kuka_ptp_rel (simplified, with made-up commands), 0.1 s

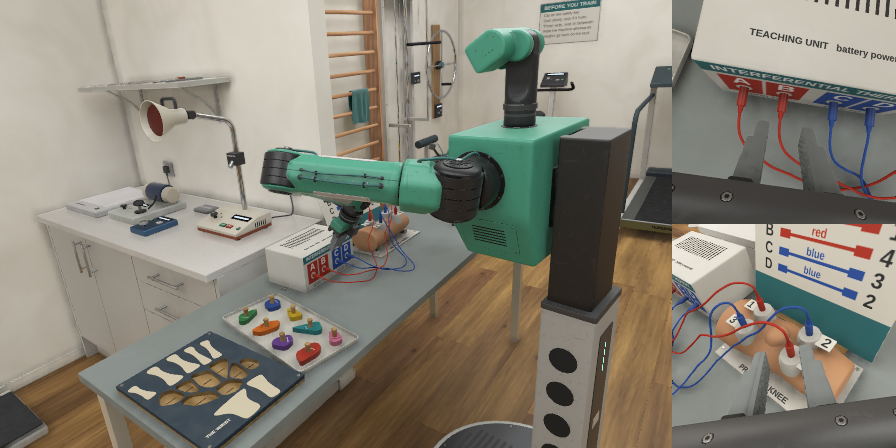R joints 69 73 -82 87 -39 38 -71, 671 -417 224, 54 68 -49, 78 -62 1, 28. L joints 98 28 -118 110 55 -67 101, 610 105 155, 49 5 -87, 11 -99 0, 28. Torso joints 714. Base. Camera -450 1097 747, 69 -65 -34, -70 -71 -8

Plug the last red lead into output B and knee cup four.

END
